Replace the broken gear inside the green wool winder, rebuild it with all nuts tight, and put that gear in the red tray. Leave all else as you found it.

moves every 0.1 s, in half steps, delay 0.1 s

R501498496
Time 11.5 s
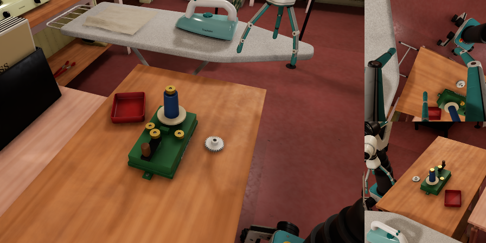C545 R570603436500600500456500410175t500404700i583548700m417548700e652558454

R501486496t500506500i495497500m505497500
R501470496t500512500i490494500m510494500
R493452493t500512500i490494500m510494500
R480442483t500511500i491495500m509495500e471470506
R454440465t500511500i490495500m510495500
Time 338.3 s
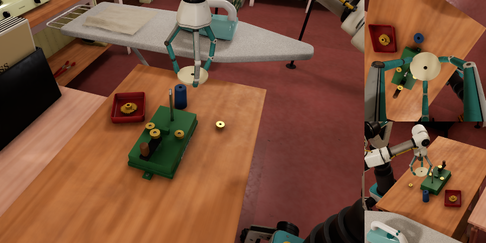C545 R506601400500600500593500464080t500454699i541524699m459523699e578547448

R434460450500454502500
R451494461500456502500
R465520473500462502500
R482532483500474500500
R493530493
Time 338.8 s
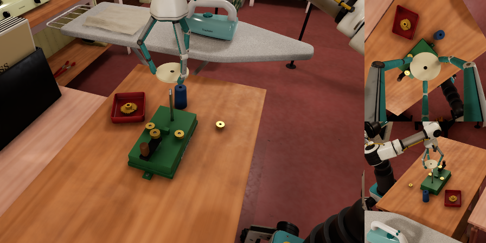C545 R493595391500600499600500496080t500454699i541524699m459523699e564544439

R499518496502496502500
hold
hold
hold
hold
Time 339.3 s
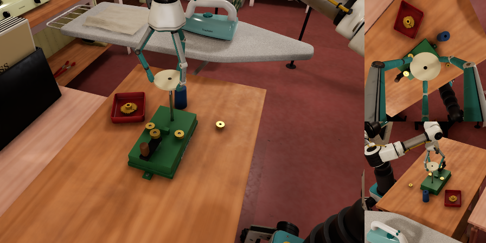C545 R492599390500600500600500501080t500454699i541524699m459523699e564546439

R503502496
R503506496
R503510496
R501512496
R500512498i482491497
R500510498
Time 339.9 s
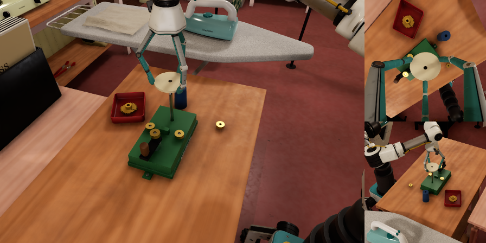C545 R492601390500600500600500501080t500454699i541524699m459523699e564547439

R500506498
hold
hold
hold
R501512496
R501528496
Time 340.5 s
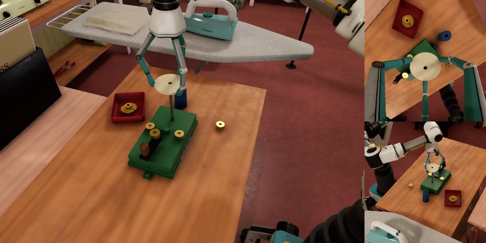C545 R492603390500600500600500501080t500454699i540524699m459523699e564548440

R503548496
R502562498
R502570498
R500576498e503536508
R501574496e505534509
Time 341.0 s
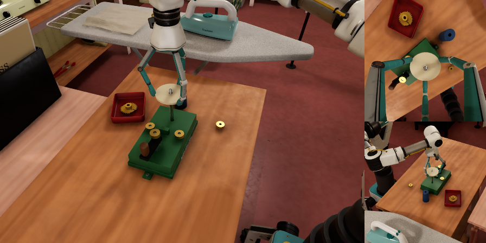C545 R492613390500600500600500501080t500454699i540524699m459523699e564553441

R501572496e503532507
R501562496
R502550498i483490497m519491497
R502536498
R502522498
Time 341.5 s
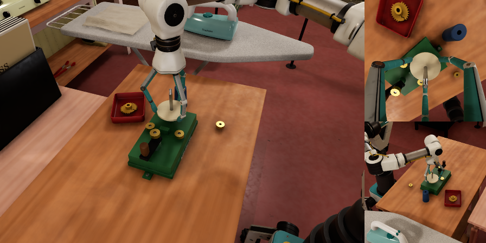C545 R492628390500600500600500501080t500454699i540524699m459523699e564559442

R501512496
hold
hold
Ri482490497m517489497
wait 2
Rt500506500i491495499m509495499
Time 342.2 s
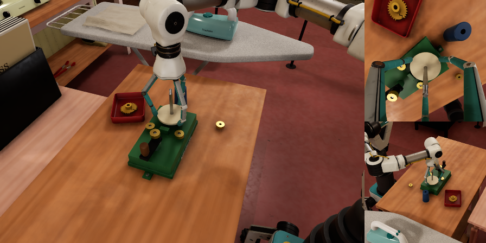C545 R492631390500600500600500501080t500454699i541524699m460523699e564561442

R502498498500498500500t500501500i500500501m500501500
R502496498t500499500i501501500m499501500
R502494498t500499500i501501500m499501500
R500486498500498500500t500498500i501501500m499501500
R502474502500496500500t500497500i502501500m498501500
R505464521500484500500t500492500i506503500m494503500
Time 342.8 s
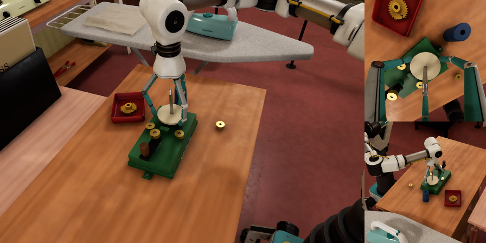C545 R492630390500600500600500503086t500451699i543525700m458525699e564561442

R510460544500472500500
R518460573500464500500
R521462596500458500500
R523468606500456500500
R523478604500456500500
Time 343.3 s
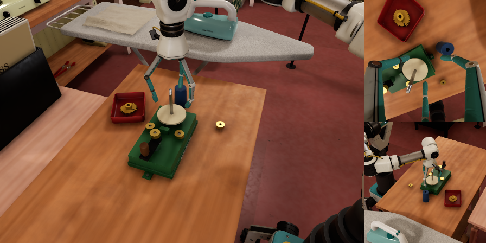C545 R494622403500600499597501525099t500444699i548528699m452528699e571558446

R522490590502456500500
R518498573502458500500
R511506548502466500500
R507510525500478500500
R503508508500488500500
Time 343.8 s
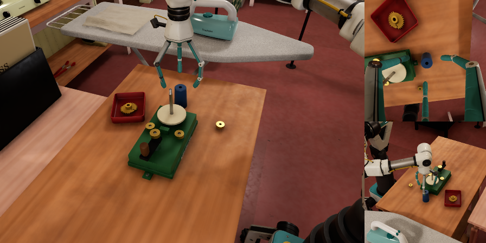C545 R498622420500600499586501552099t500444699i548528699m452528699e581559451

hold
hold
R501498496
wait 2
R501514494t500506500i495497500m505497500
R501530492t500512500i490494500m510494500
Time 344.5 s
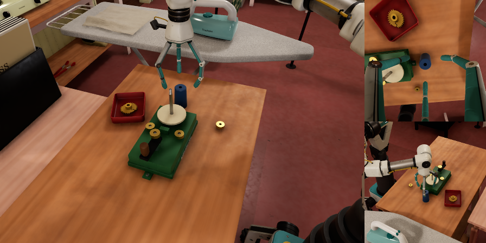C545 R498623421500600499584501555099t500444699i548528699m452528699e581560452

R501554492t500513500i490494500m511494500
R501566494t500512500i490494500m510494500e502524502
R501572496t500501500i499499500m501499500
R500566498t500505500i493496499m506496500
R500550498t500502500i498499500m501499500
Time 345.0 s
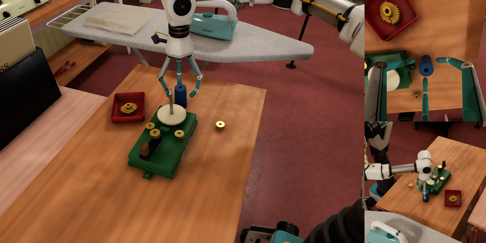C545 R498635420500600499584500555071t500459699i536521699m464521699e581563452

R502534498t500505500i496498500m504498500
R502518498t500501500
Rt500506499i491495499m509495499
R500500498t500502500i498499500m501499500
Rt500503500i497498500m503498500
